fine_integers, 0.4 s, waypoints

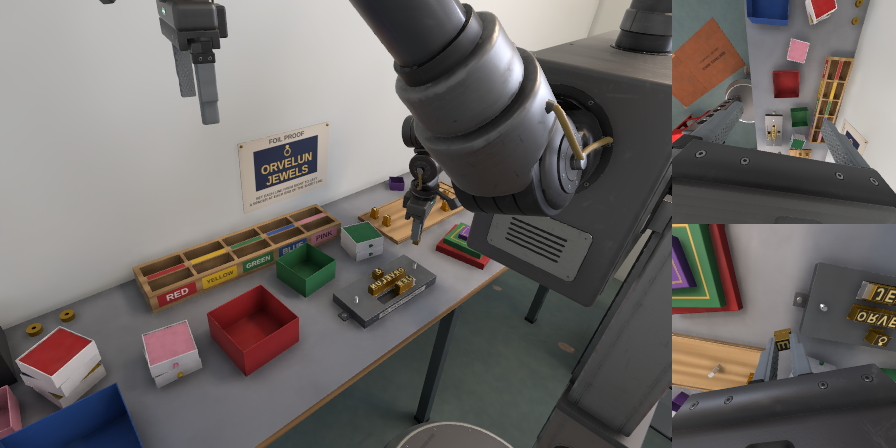R 395 -136 88, 2 -6 -100, -31 95 -6, 17. L 447 402 527, 0 0 -100, 96 -27 0, 110. Base. Camera -70 665 703, 57 -60 -55, -70 -71 4
39530,-13575,8793,-4918,30890,-939,1700,44661,40154,52685,25040,18963,6,11000,0,0,0

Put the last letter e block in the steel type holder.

34845,-1542,8812,-16766,25936,-1147,0,44668,40208,52654,25032,18957,-1,11000,-10,-1,-2
